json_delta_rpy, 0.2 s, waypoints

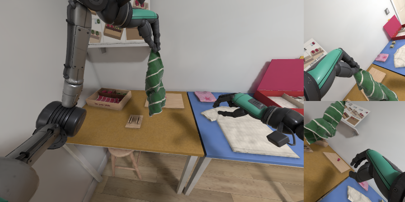R 550 -165 204, 49 43 -76, 58 48 65, 16, tips 15 31 124, 24 62 125, 6 62 125, -10 40 66, -22 39 60. L 556 106 439, 45 -21 -87, -79 35 -50, 0, tips 14 -40 125, 23 -46 124, 5 -49 126, -10 -43 56, -22 -42 51. Base. Head 14 26. Camera 162 23 493, 78 22 -58, 24 -97 -4

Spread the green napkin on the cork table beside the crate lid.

{"right": {"position": {"x": 1.4, "y": -5.2, "z": -2.5}, "rotation": {"roll": 0.2, "pitch": 0.1, "yaw": -0.3}, "thumb": {"thumb_x": -0.2, "thumb_y": -0.6, "thumb_z": 0.7}, "index": {"index_x": -0.3, "index_y": 0.4, "index_z": 0.0}, "ring": {"ring_x": -0.1, "ring_y": -0.1, "ring_z": 0.0}, "little": {"little_x": 0.6, "little_y": 0.1, "little_z": -0.7}}, "left": {"position": {"x": 1.6, "y": -0.3, "z": -0.4}, "rotation": {"roll": 0.0, "pitch": 0.1, "yaw": 0.0}, "thumb": {"thumb_x": 4.5, "thumb_y": -28.9, "thumb_z": -13.3}, "index": {"index_x": -4.0, "index_y": 11.5, "index_z": -5.4}, "middle": {"middle_x": -0.2, "middle_y": 13.6, "middle_z": -8.2}, "ring": {"ring_x": -0.5, "ring_y": 0.3, "ring_z": 0.2}, "little": {"little_x": 0.4, "little_y": 0.0, "little_z": -0.1}}, "base": {"forward": -0.2, "left": 0.0, "turn_left": 0.0}}
